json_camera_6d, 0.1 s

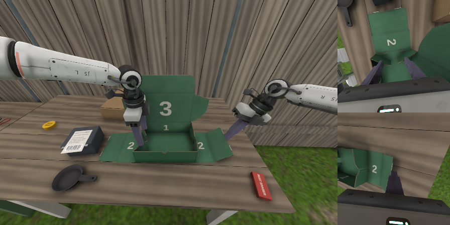R 278 110 530, -35 73 59, 94 28 22, 0. L -117 97 496, 0 77 63, 0 -63 77, 78. Base. Camera 471, 0 -78 -62
{"right": {"position": [0.278, 0.110, 0.530], "rotation": [0.002, -0.625, 0.780, 0.935, 0.277, 0.219], "gripper": 0.000}, "left": {"position": [-0.117, 0.097, 0.496], "rotation": [-1.000, -0.002, 0.005, 0.005, -0.632, 0.775], "gripper": 0.078}, "base": [0.000, 0.000, 0.000]}

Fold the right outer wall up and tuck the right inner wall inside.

{"right": {"position": [0.260, 0.105, 0.527], "rotation": [0.019, -0.610, 0.792, 0.850, 0.427, 0.308], "gripper": 0.000}, "left": {"position": [-0.118, 0.107, 0.503], "rotation": [-1.000, -0.004, 0.006, 0.007, -0.622, 0.783], "gripper": 0.079}, "base": [0.000, 0.000, 0.000]}
